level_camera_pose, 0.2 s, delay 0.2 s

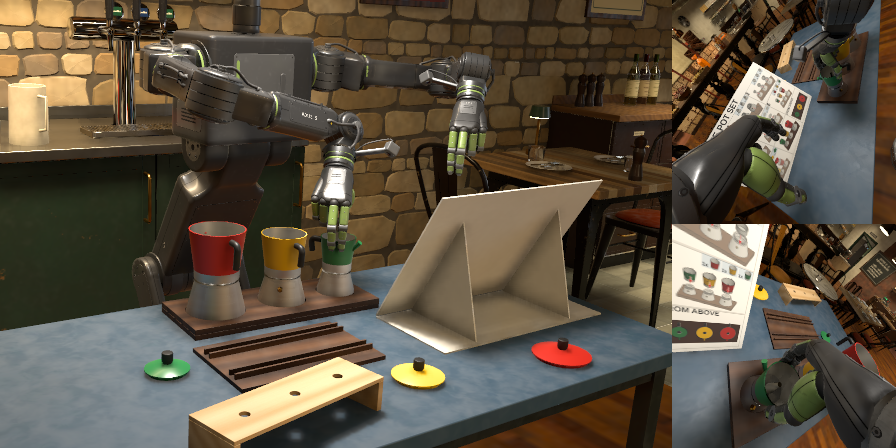R 32 442 1559, 0 100 0, -11 0 -99, 63, tips 15 6 124, 23 84 126, 5 85 125, -10 43 56, -22 42 51. L 276 318 1755, 0 100 1, 18 -1 98, 86, tips 15 4 124, 24 -97 125, 6 -97 125, -10 -40 66, -21 -39 59. Base. Camera 567, 2 26 97, 100 -6 0
R508611640500600500489500401063t500500500i500500500m500500500r500500500l500500500 L569579689500600501518499598086t500500500i500500500m500500500r500500500l500500500 B500500500

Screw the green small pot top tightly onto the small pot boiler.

R508605639500600500550500413090t500489499i500514499m501513499r500498506l500498505
